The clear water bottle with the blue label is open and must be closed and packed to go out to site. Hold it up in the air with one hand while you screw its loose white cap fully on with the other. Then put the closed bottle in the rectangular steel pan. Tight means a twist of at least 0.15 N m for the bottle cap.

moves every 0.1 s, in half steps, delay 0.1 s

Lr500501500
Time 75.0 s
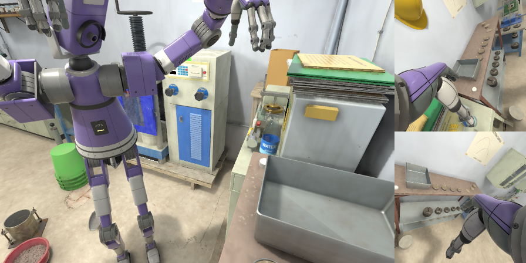C529 R436497358500600500536500407096t515488623i521606624m504606625r487607622e362483364 L530509385500600500464500593096t515512623i521394624m504394625r487393622e511506466

R502504499t500506501i500494501m500494500r500494500 L501502502498498501500t500494501i500506501m500506500r500506500
R503512498499502496500t500511501i500489501m500488500r500488500 L504508505496494501500t500489501i500511501m500512500r500512500
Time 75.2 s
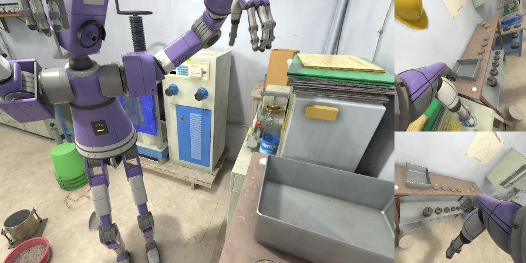C529 R436497358500600500536500407096t515488623i521605624m504606625r487607622e362483364 L530509385500600500464500593096t515512623i521395624m504394625r487394622e511506466

R509524496501504492500t500508501i500493501m500488500r500488500 L507516507488486501500t500488501i500512501m500512500r500512500
R514536495501504487500t500506500i500495500m500495500r500495500 L511524512482478503500t500494500m500505500r500506500
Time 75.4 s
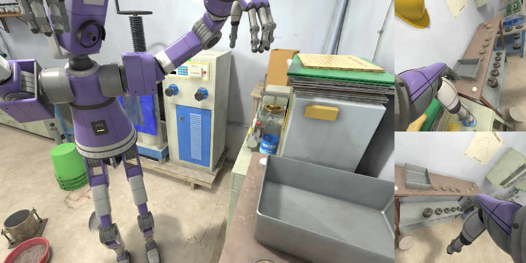C529 R436499358502600500535499406086t515496624i521597626m504598625r488598622e361484363 L531510386500600497461502592086t515504624i521403626m504402625r487402622e511507467

R519550491500506483500i500499500r500497500 L516534515478472504500t500488501i500505501m500502500r500505500
R522560489502510479500t500509501i500494500m500499500r500499500 L519538519474466504500t500497500i500501500m500503500r500503500
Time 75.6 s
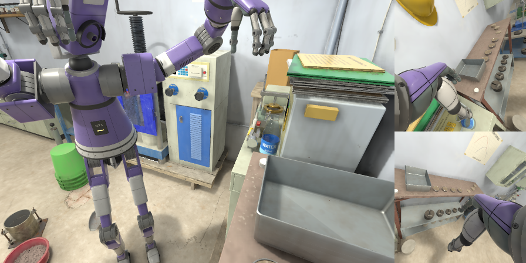C529 R438503357507600500534497406081t515499624i521595626m504595625r488595622e360485361 L532513387499599489452509587078t515500624i521407626m504406625r488406622e513512470

R526570488502510476500t500502500i500499500m500498500 L519542519471464504500t500494500i500502500m500502500r500503500
R528574487501510474500t500506500i500498500e487528472 L517542517471464504500t501484499i500509500m500506500
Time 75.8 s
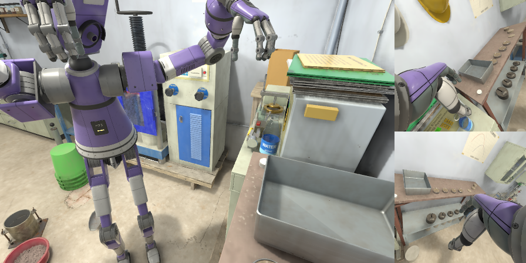C529 R441511356516599500529496405076t515503625i521593626m504594625r488594622e359488357 L534517389499598478440517579072t515495625i521409626m504407625r488408622e516523473

R528578484501510474500t500497500i500501500 L517544517472462506500t500501500i500501500m500503500r500501500
R527578486501510474500 L517544517472462506500
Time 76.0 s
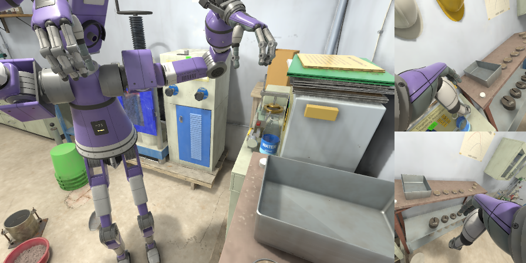C529 R445519354525597499525493403073t515504625i521592626m504593625r488594622e357492354 L536522390502594467430525567060t516487625i521414626m504410625r488409622e520537471

R528578487502512472500 L519546519474462504500i500496499
R528578487502512472500 L517546520474462504500e490602473
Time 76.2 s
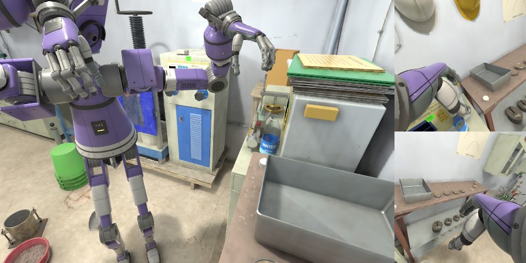C529 R448527353535594499521491403077t515501625i521593626m504593625r488594622e357495351 L538526392505590457421530553068t515493625i521411626m504411625r488409622e522552466

R528578487501510474500 L517546520472462506500e480588492
R529576489501510474500 L517546520474462504500e475580496
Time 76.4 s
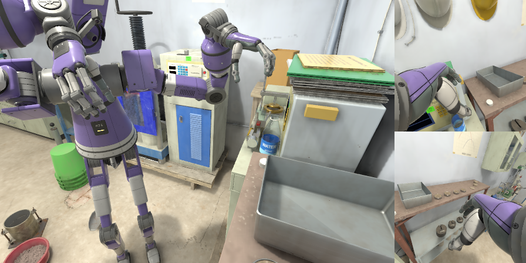C529 R452536351544590497515490402077t515500625i521593626m504593625r488594622e357500348 L540531393510585448414534537070t515495625i521410625m504411625r488410622e521563462

R529576489501510474500 L517546520474462504500e471578494
R528582487500512473500 L519548519472462506500
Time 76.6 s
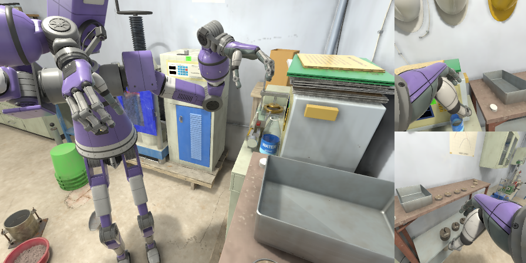C529 R455544350553585496510489401077t515500625i521593626m504593625r488594622e359504345 L542536395517579441409535521070t515496625i521410625m504411625r488410622e518572461

R525580490502512472500e530550476 L517546517472462506500
R524580495502512472500 L517546517474462504500
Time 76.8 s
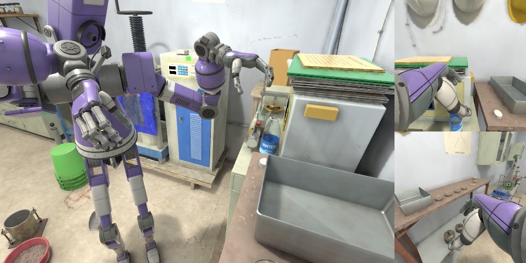C529 R459553349561579493505488401077t515500625i521593626m504593625r488594622e362509342 L545540397524572435406535503070t515496625i521410625m504411625r488410622e514581460

R522582499500512470500e537582473 L516546518472462503500
R520584500500512470500e537612473 L515546517471462504500
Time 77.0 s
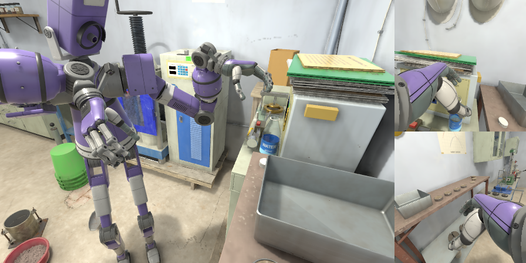C529 R461562348569572491499488401077t515500625i521593626m504593625r488594622e365516339 L547545399533565431407533486070t515496625i521410625m504411625r488410622e510589459

R517586503502512469500e534634478 L515546514472464506500
R515588507501514467500e529648489 L517548513472462506500
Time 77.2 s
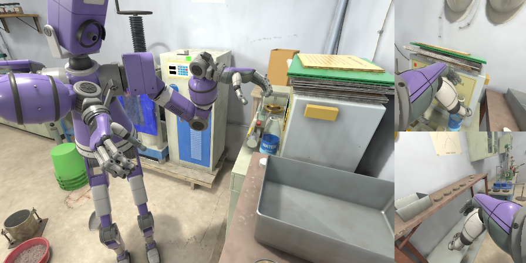C529 R464570348576564488494489401077t515500625i521593626m504593625r488594622e369527336 L549550401542558430409528469070t515496625i521410625m504411625r488410622e504596459

R516584508501514467500e522648504 L515546511471462504500e444556471
R516584508501514467500e513644518 L514548509472464503500e440554465
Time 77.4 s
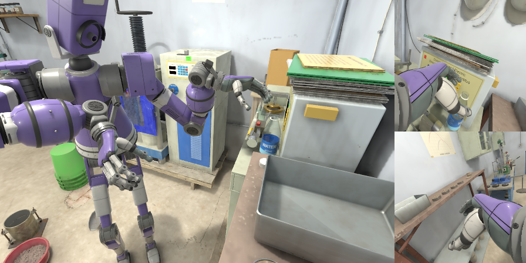C529 R466579349583554484487491401077t515500625i521593626m504593625r488594622e373544335 L551554402551551430414522454070t515496625i521410625m504411625r488410622e498602458

R512588506501514467500e506642528 L512556503474466504500e437548471
R513580508501512467500e498630541 L510558500475468503500e438540476
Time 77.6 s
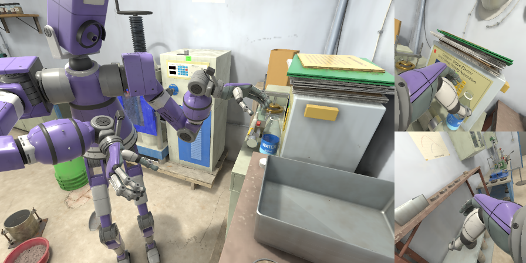C529 R468589350588544480481494402077t515500625i521593626m504593625r488594622e374559337 L553560403559544433421515441070t515496625i521410625m504411625r488410622e491608454

R513572508500512473500e492618547 L509560496478472504500e442534478
R512558506499510478500e488604551 L508554494482476503500
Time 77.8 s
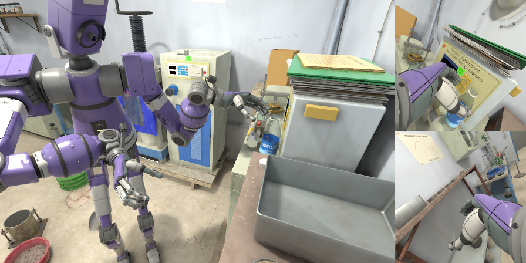C529 R469597350591533477476497403077t515500625i521593626m504593625r488594622e374574341 L554566403566539436428508431070t515496625i521410625m504411625r488410622e484613451

R508542504500506483500e486580545 L505542494487482502500
R502530503501504487500e487554534 L504528495491490501500
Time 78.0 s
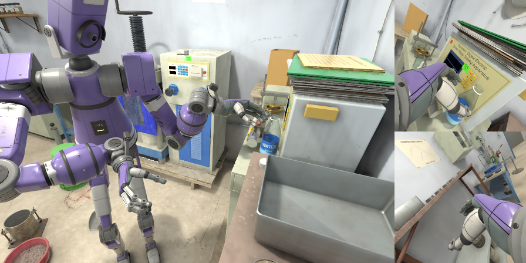C529 R471603351593526473473499404077t515500625i521593626m504593625r488594622e373585347 L555572402571536440435503424070t515496625i521410625m504411625r488410622e479616449

R500514500e492528520 L500514497496494501500
L500506500
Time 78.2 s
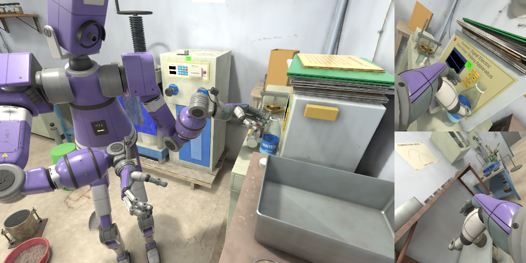C529 R471605351593523472471500404077t515500625i521593626m504593625r488594622e372592350 L555574402573534441437500422070t515496625i521410625m504411625r488410622e476618448

hold
R500502500
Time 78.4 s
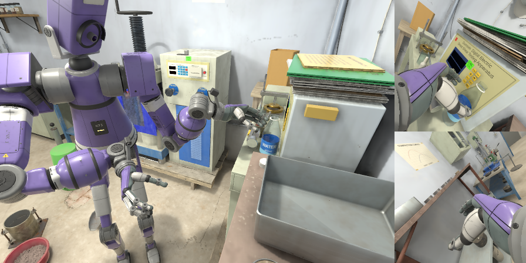C529 R471605351593523472471500404077t515500625i521593626m504593625r488594622e371593351 L555575402573534441438500422070t515496625i521410625m504411625r488410622e475618447

hold
L503504498
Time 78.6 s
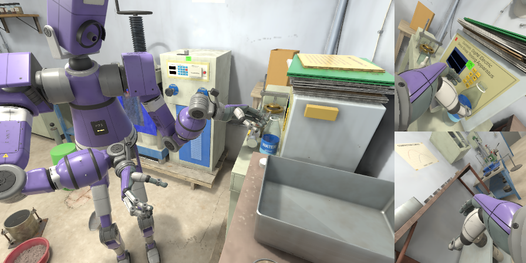C529 R471605351593523472471500404077t515500625i521593626m504593625r488594622e371593351 L555575402573534441438500422070t515496625i521410625m504411625r488410622e475618447

L510510493
L515518487
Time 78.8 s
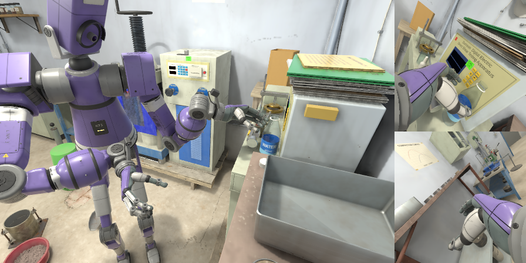C529 R471605351593523472471500404077t515500625i521593626m504593625r488594622e371593351 L556575402573534441437500422070t515496625i521410625m504411625r488410622e475618447

L521524482
L525524480
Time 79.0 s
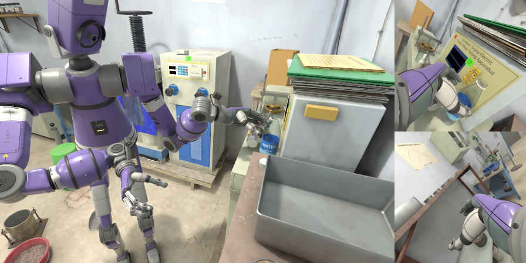C529 R471605351593523472471500404077t515500625i521593626m504593625r488594622e371593351 L558577400573534441437500422070t515496625i521410625m504411625r488410622e475618447

L525520480
L520514483
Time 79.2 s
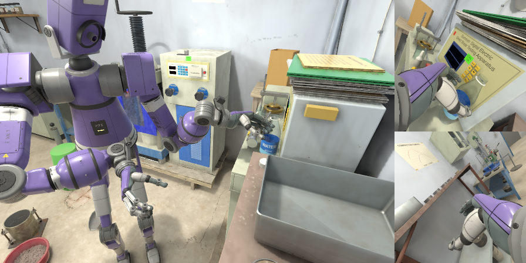C529 R471605351593523472471500404077t515500625i521593626m504593625r488594622e371593351 L561580398573534441438500422070t515496625i521410625m504411625r488410622e475618446

L515510489
L508506494
